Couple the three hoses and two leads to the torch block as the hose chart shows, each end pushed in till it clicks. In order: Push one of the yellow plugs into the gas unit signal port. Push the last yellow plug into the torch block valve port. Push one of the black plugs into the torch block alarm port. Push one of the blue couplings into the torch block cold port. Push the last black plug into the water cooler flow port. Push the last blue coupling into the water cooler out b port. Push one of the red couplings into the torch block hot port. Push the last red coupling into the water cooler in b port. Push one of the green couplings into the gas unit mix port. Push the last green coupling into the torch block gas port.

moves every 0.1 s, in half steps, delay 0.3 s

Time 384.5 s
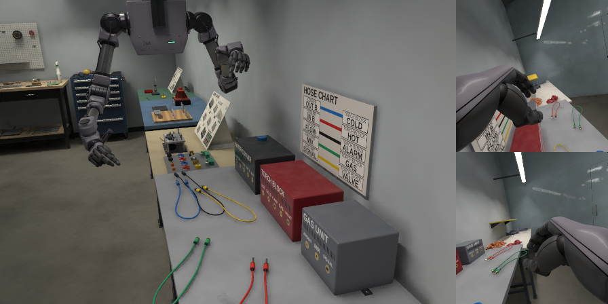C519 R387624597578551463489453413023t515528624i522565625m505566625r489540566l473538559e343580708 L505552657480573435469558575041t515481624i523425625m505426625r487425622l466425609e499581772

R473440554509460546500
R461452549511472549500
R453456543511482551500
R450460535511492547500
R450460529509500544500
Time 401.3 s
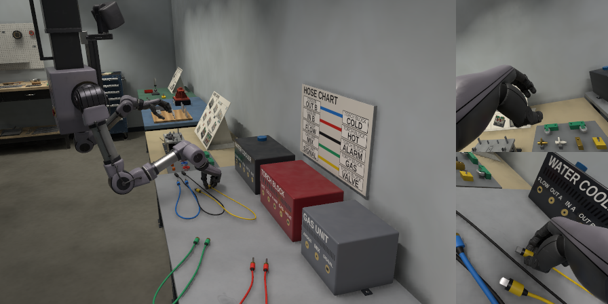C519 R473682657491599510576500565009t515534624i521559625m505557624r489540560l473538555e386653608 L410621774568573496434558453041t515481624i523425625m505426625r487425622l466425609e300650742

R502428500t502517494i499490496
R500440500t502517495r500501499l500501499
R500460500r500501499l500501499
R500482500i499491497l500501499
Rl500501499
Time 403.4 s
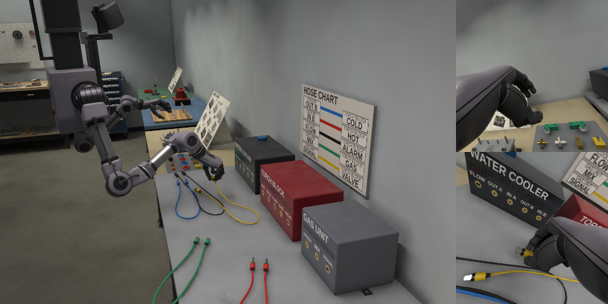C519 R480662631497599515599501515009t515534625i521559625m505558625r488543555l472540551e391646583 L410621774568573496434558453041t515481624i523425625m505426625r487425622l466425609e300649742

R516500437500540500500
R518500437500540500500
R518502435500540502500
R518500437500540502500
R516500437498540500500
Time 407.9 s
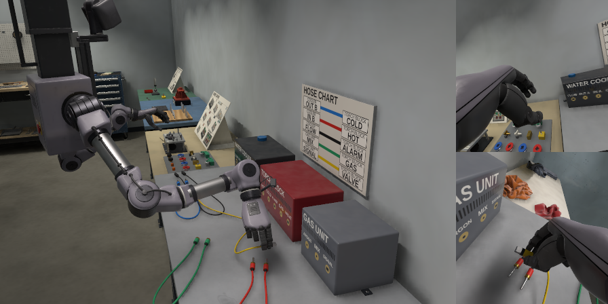C519 R525662497513599504512503401009t515534625i521558625m505557625r488543555l472540551e435625503 L417621709568573501438558447041t515481624i523425625m505426625r487425622l466425609e310649668

B488461506
B491469505
B494478504
B497489502
hold
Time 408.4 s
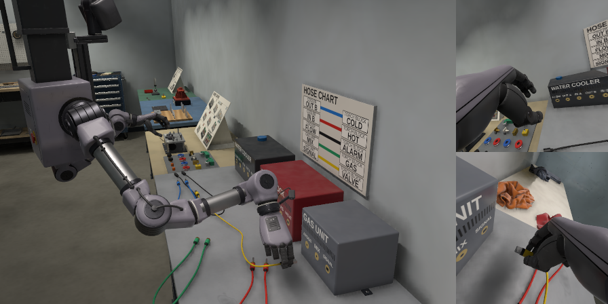C519 R535662475513599504515503401009t515534625i521559625m505557625r488543555l472540551e445625479 L421621684568573503440558445041t515481624i523425625m505426625r487425622l466425609e315650640

hold
hold
hold
hold
hold
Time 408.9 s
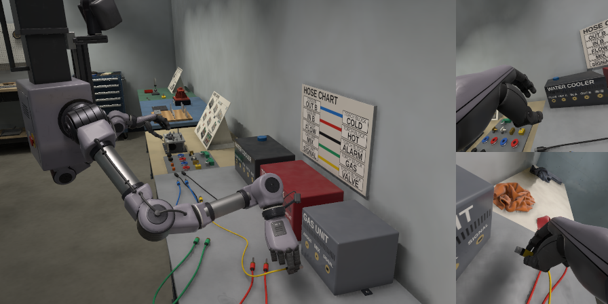C519 R538662471513599505515503401009t515534625i521558625m505557625r488543555l472540551e448625473 L422621679568573504440558445041t515481624i523425625m505426625r487425622l466425609e317650634

hold
R504506502
R508512503
R516522505
R520528505
R516526505i499488496m500493497
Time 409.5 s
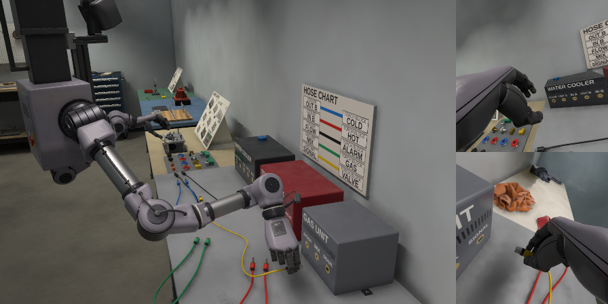C519 R538662471513599505515503401009t515534625i521558625m505557625r488543555l472540551e448625474 L422621679568573504440558445041t515481624i523425625m505426625r487425622l466425609e317650634

R510518503t502519493i499487495m500492496
R506508502t502517495i499488496m500493497
Rt502515495i499489496m500494497
hold
R500500500
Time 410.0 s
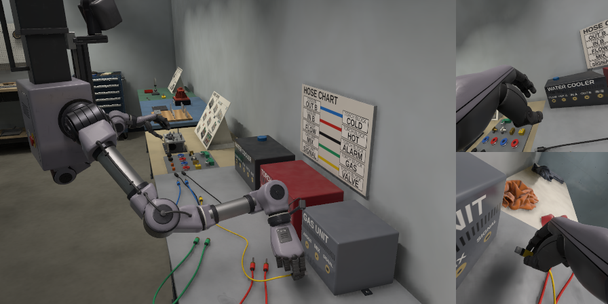C519 R542668472513599505515503401009t515534625i521558625m505557624r488543555l472540551e450628481 L422621679568573504440558445041t515481624i523425625m505426625r487425622l466425609e317650634

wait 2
R510500501502498500500
R520500505
R530500506504498500500
R535500508506498500500
R537500508
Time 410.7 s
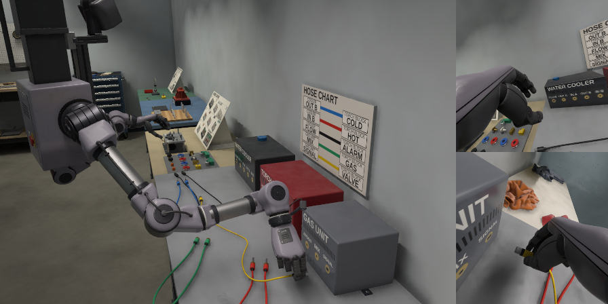C519 R543669472513599506516503401009t515533625i521558625m505557624r488543555l472540551e452628483 L422621679568573504440558445041t515481624i523425625m505426625r487425622l466425609e317650634

R537500508504498498500t502517494i499488495
R535500508504498498500
R530500506t502519494m500493497
R522500505502500500500t502517495m500494498
R514500505t502516495i499490496m500495498
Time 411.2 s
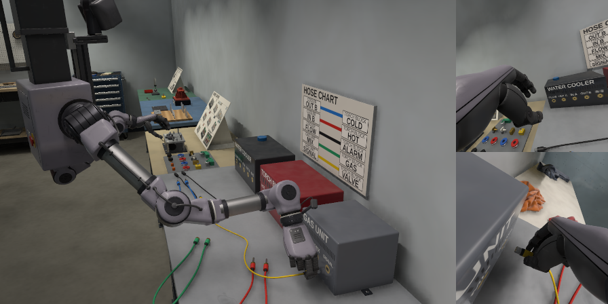C519 R552669474513599509517507402009t515533625i521558625m505557624r488543555l472540551e458625491 L422621679568573504440558445041t515481624i523425625m505426625r487425622l466425609e317650634

R510500503
R508500501
hold
hold
Rt502518494i499488495m500493497
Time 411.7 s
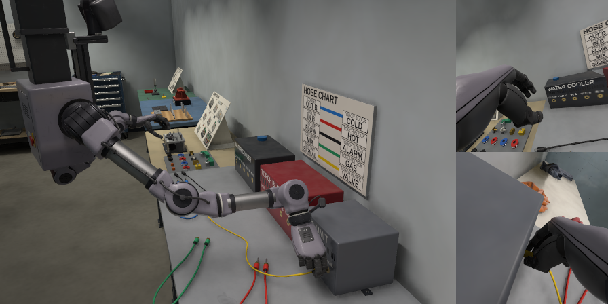C519 R557669475513598511518509402009t515533625i521558625m505557625r488543555l472540551e463622497 L422621679568573504440558445041t515481624i523425625m505426625r487425622l466425609e317650634

Rt503521493i499487495m500492496
Rt503523492i499486494
hold
hold
Rm500491496
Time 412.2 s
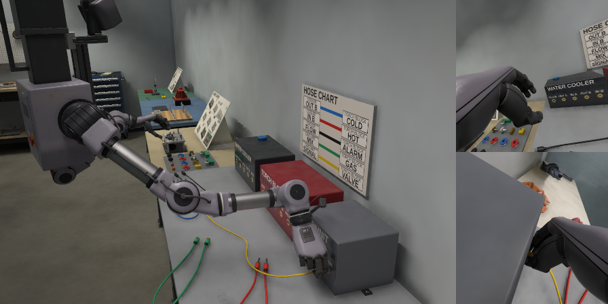C519 R557669475514598511518509402009t515533625i521558625m505557624r488543555l472540551e464621497 L422621679568573504440558445041t515481624i523425625m505426625r487425622l466425609e317650634

hold
hold
R508498505
R513498509t505533485i498481491m500487492r500500501
R517496511t506539480i498478489m500483490
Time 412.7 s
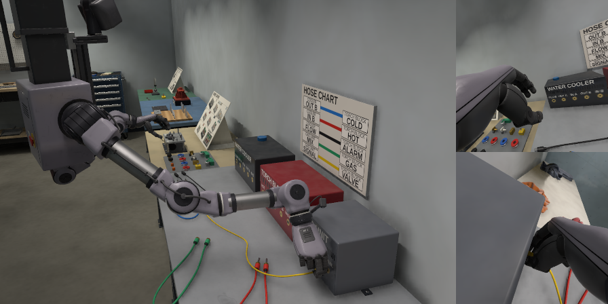C519 R557669475514598511518509402009t515533625i521558625m505557625r488543555l472540551e464621497 L422621679568573504440558445041t515481624i523425625m505426625r487425622l466425609e317650634

R519496511t506539480
R521496511i498477488
R523494513r500500499
R521494513
hold
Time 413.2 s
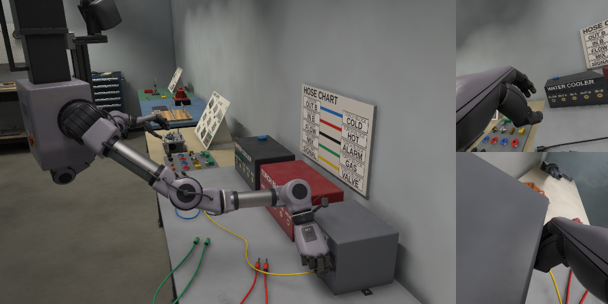C519 R559669476513599511517509402008t514534624i521558625m505556624r488543556l472540551e466619501 L422621678568574504440558445041t515481624i523425625m505426625r487425622l466425609e317650634

Rt507541478i498481492
hold
R511496507
R504498502
R498500498
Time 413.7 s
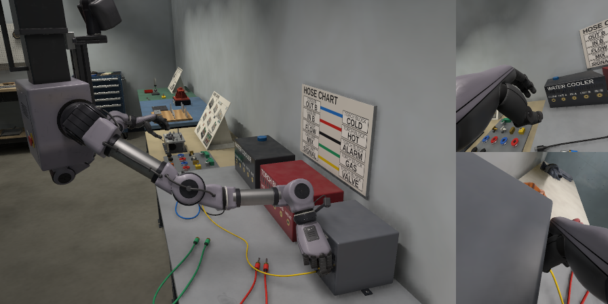C519 R560669476512599511517508402008t513535624i521558625m505557624r488543555l472540551e468617503 L422621678568574504440558445041t515481624i523425625m505426625r487425622l466425609e317650634

R494500496
Rt507541477i498478490m500481490
R496502496
hold
hold
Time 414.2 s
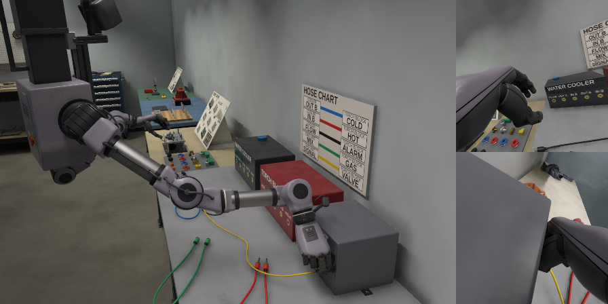C519 R560669476514598511518509402008t514535624i521559625m505557624r488543555l472540551e466619500 L422621679568573504440558445041t515481624i523425625m505426625r487425622l466425609e317650634

R498500498t505537481i498481492m500484491r500500501l500500501
R500500498t503521491i499491496m500493496r500499505l500499504
R500500498t501500499i500503500m500505500r500498508l501498506
Rt501492500i501508500m500509501r500500507l500499505
R498492496t500492500i501508500m500509501r500499505l500499504
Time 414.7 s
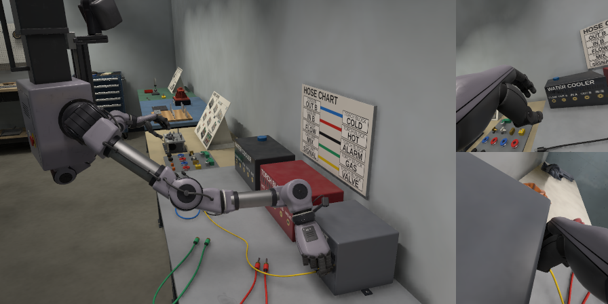C519 R560669476514598511518509402008t514535624i521559625m505557625r488543556l472540551e466619500 L422621679568573504440558445041t515481624i523425625m505426625r487425622l466425609e317650634

R496482496t500497500i500501500m500502500r500499503l500499503
R488472497500500498500t500499500i500501500m500501500
R478466493502500494500i500499500m500499500
R459464487503500490500
R443464482505500486500
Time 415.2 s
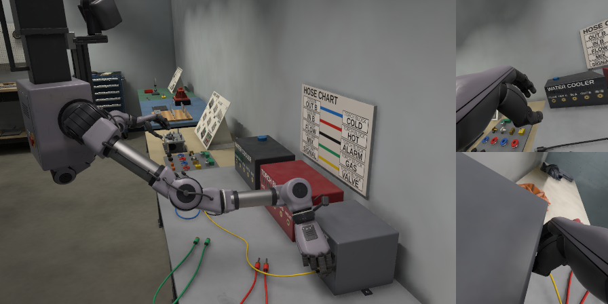C519 R559667476514598511518509402023t515528624i522566625m505566625r489540565l473538558e465619499 L422621679568573504440558445041t515481624i523425625m505426625r487425622l466425609e317650634

R433468480505500482500
R433470482507500482500
R445476488507498486500
R463484492505498492500
R482492497504500496500
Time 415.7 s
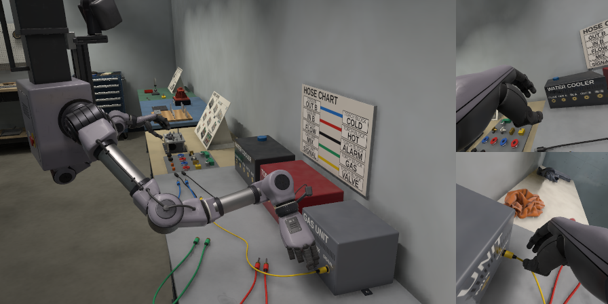C519 R549658472525596513518508402022t515528624i522565625m505565625r489540566l473537559e451623475 L422621679568573504440558445041t515481624i523425625m505426625r487425622l466425609e316649634

hold
hold
hold
B500501500
R500500500 B500507500
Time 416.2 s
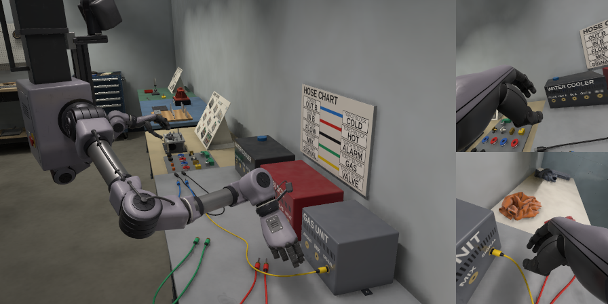C519 R540654471533593516519510402022t515528624i522565625m505565625r489540566l473537559e443611455 L422621679568573504440558445041t515481624i523425625m505426625r487425622l466425609e317649634

B500517500
B499530500
B499542500
B499551500
B499560500
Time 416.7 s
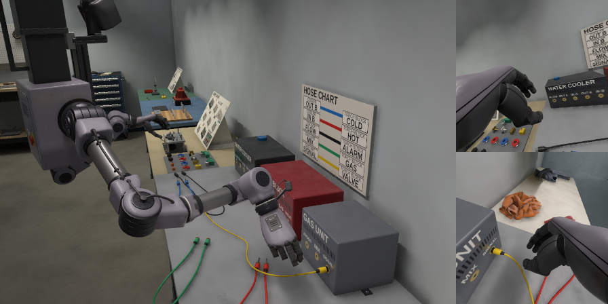C519 R539654473533593516519510402022t515528624i522565625m505565625r489540566l473537559e442611458 L421621680568573504440558445041t515481624i523425625m505426625r487425622l466425609e315650636

B498564500
B498568500
B498568500
B499565500
B499561500
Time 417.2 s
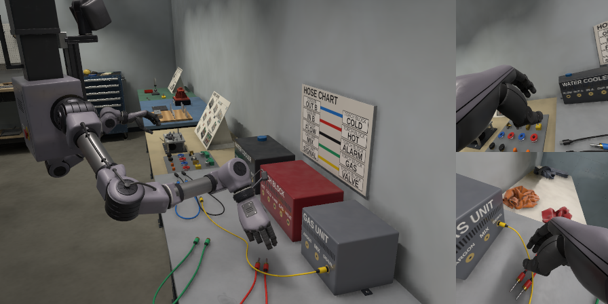C519 R523654495533593516519510402022t515528624i522565625m505565625r489540566l473537559e426611480 L405621703568573504440558445041t515481624i523425625m505426625r487425622l466425609e299650658

B499555500
B498547500
B499535500
B499524500
B500511500
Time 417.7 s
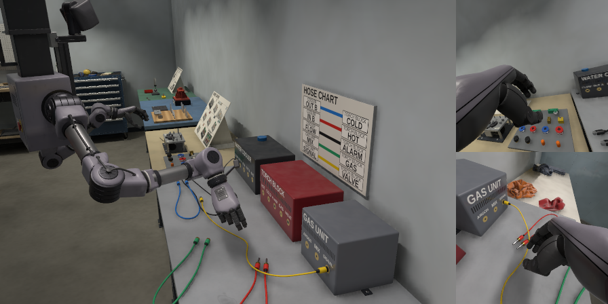C519 R502655525532593516519510402022t515528624i522565625m505565625r489540566l473537559e404611510 L384621732568573504440558445041t515481624i523425625m505426625r487425622l466425609e277649689

hold
hold
hold
hold
hold
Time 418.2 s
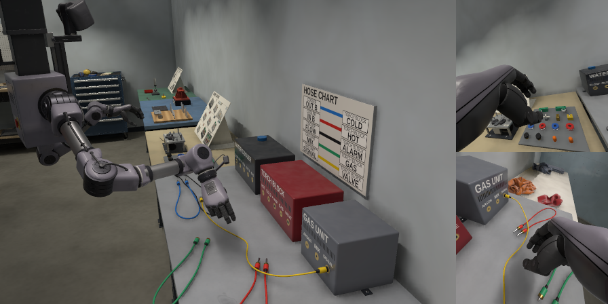C519 R497655532533593516519510402022t515528624i522565625m505565625r489540566l473537559e400611516 L379621739568573504440558445041t515481624i523425625m505426625r487425622l466425609e273649694

hold
R499500508500494500500
R493500518498488500500
R488502535496480500500
R485502547496472500500
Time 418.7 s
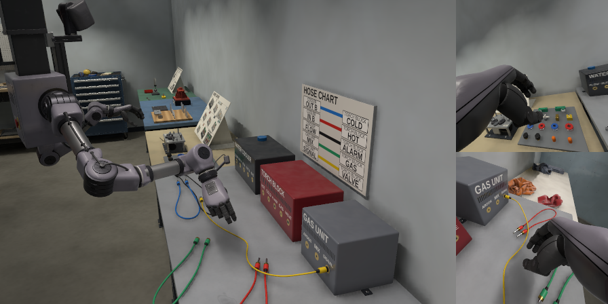C519 R497654531533593516519510402022t515528624i522565625m505565625r489540566l473537559e400611515 L379621739568573504440558445041t515481624i523425625m505426625r487425622l466425609e274650694

R482502555496466500500
R480502557494462500500
R482502559494462498500
R482504561496462500500
R482504559496464500500
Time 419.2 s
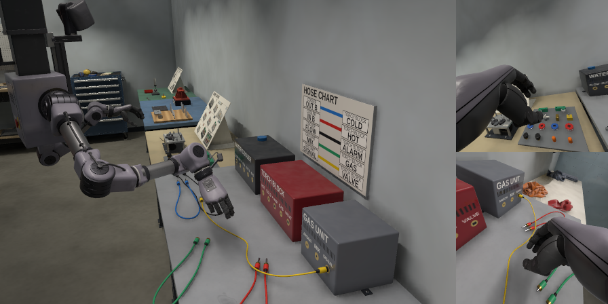C519 R494655541529594519539507408022t515528624i522565625m505565625r489540566l473537559e398611514 L379621739568573504440558445041t515481624i523425625m505426625r487425622l466425609e274650694

R482502557494464500500
R480502559494462500500
R480502561496462500500
R482502559496464498500
R482502561496464498500
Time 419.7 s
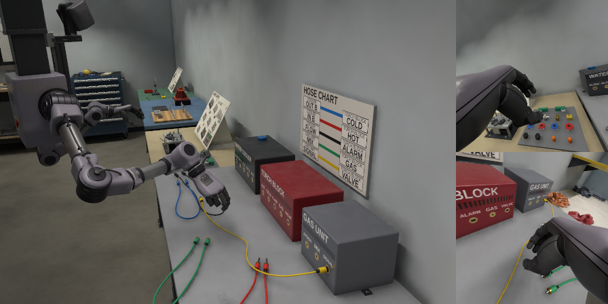C519 R489655556522595522567502425022t515528624i522565625m505565625r489540566l473537559e394616515 L379621739568573504440558445041t515481624i523425625m505426625r487425622l466425609e274650694

R482502561496462500500
R482504561494462500500
R482502559494462500500
R480504561496462500500
R480502561496462500500
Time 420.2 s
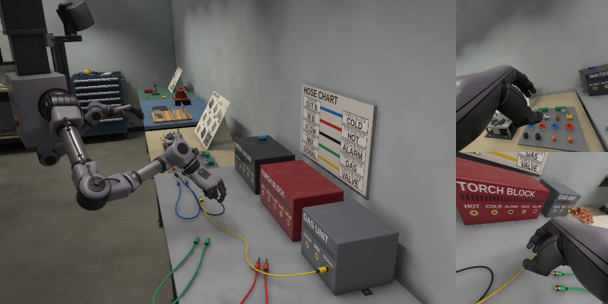C519 R484656572514596524588499452022t515528624i522565625m505565625r489540566l473537559e391625521 L379621739568573504440558445041t515481624i523425625m505426625r487425622l466425609e274650694

R480502561494464500500
R482502561494464500500
R482504561496464500500
R482504559496464500500
R482504557494466500500
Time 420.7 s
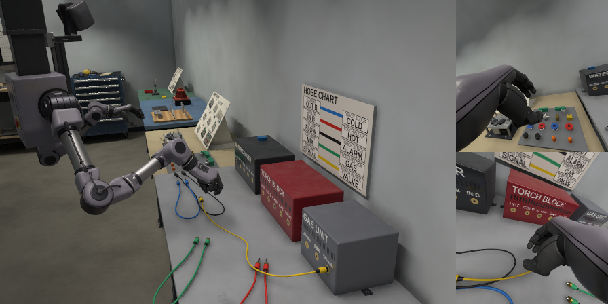C519 R479657588506597522599497484022t515528624i522565625m505565625r489540566l473537559e389635532 L379621739568573504440558445041t515481624i523425625m505426625r487425622l466425609e274650694

R481512553496470500500
R481522549498478500500
R482532537
R486536529500496500500
R489530521
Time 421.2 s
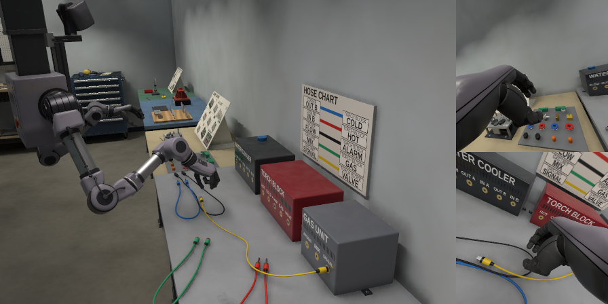C519 R474658603500598518599497515022t515528624i522565625m505565625r489540566l473537559e387644547 L379621739568573504440558445041t515481624i523425625m505426625r487425622l466425609e274650694

R493522512
hold
hold
R500500500
hold
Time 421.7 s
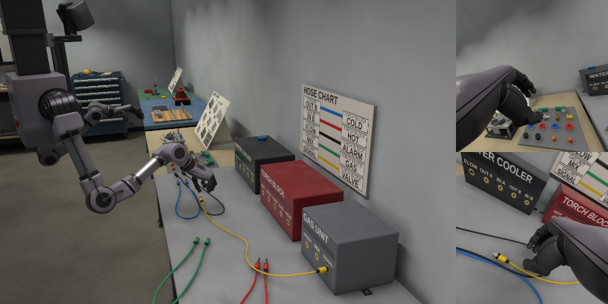C519 R470666611499598518598498520022t515528624i522565625m505565625r489540566l473537559e381649557 L379621739568573504440558445041t515481624i523425625m505426625r487425622l466425609e274650694

hold
R495508510498500500500t500503500i500497500m500497500
R489516521t500504500i500495500m500495500
R480524531496502502500t500504500m500495500
R478528535496502502500t500504500i500496500
R478530535494502502500t500501500i500499500
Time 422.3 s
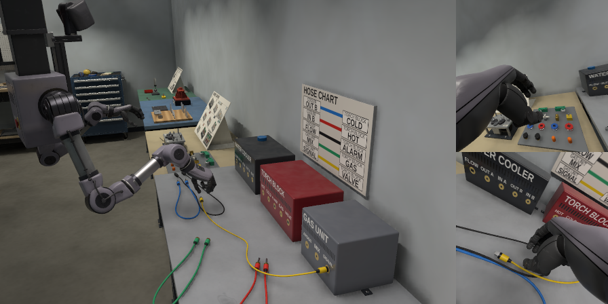C519 R470667612499599517598498520019t515530624i522564625m505563625r489540566l473537559e381650559 L379621739568573504440558445041t515481624i523425625m505426625r487425622l466425609e274650694

R482530531t501508498i500495499m500496498r500500499l500500499
R487528523t500501500i500499500m500499500r500500501l500500501
R493528512t500504499i500498499m500498499r500500499l500501500
R500524506t499497501i500502500m500502501r500500501l500500501
R504520504500500498500t499498501m500501501
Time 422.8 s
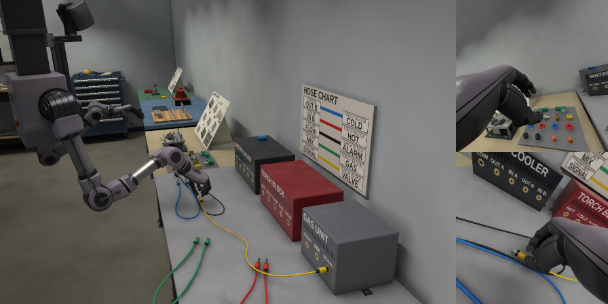C519 R465674620497599514598500519006t516537623i521557625m505558624r489540565l473537559e374653573 L379621739568573504440558445041t515481624i523425625m505426625r487425622l466425609e274650694

R510514503501500490500
R512514503503500482500
R510516503506500474500m500503502
R510514501506500472500
R512510501503500488500
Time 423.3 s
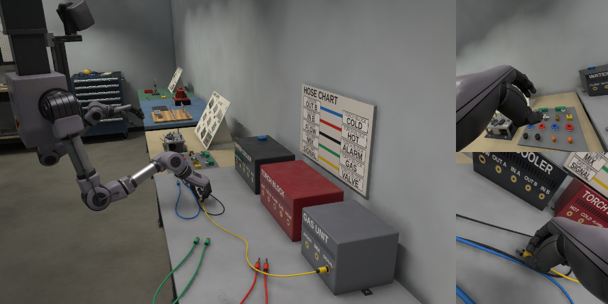C519 R466679622502599514598495519008t515535624i522559625m505557624r489540566l473537560e371654576 L379621739568573504440558445041t515481624i523425625m505426625r487425622l466425609e274649694

R514510503498500506500
R518506505495500522500i500499500m500499499
R514508503494500528500t501503500
R508510501495500522500t501504499m500498499
R504510500497500512500
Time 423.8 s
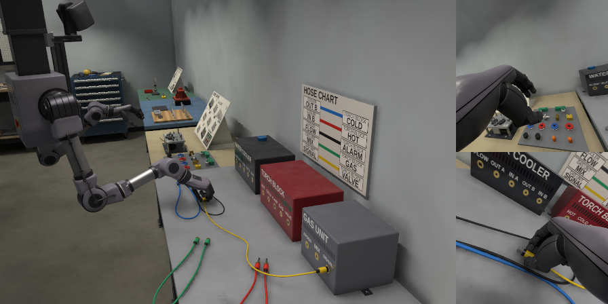C519 R470682622511598516597486519012t514533625i522560625m505560626r489540566l473537560e368654575 L379621739568573504440558445041t515481624i523425625m505426625r487425622l466425609e274649694

Rt501506499
Ri500498500
Rt501511497i500496499m500498499r500500499l500500499
Rt502519493i499492497m500494497r500500497l500500497
Rt502526490i499489496m500490496
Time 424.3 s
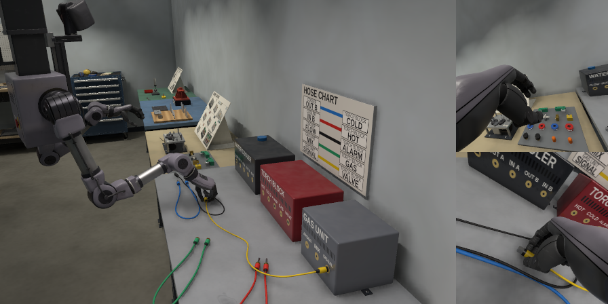C519 R471682623498599513598500519013t515532625i522560625m505559625r489540566l473537560e376653577 L379621739568573504440558445041t515481624i523425625m505426625r487425622l466425609e274650694

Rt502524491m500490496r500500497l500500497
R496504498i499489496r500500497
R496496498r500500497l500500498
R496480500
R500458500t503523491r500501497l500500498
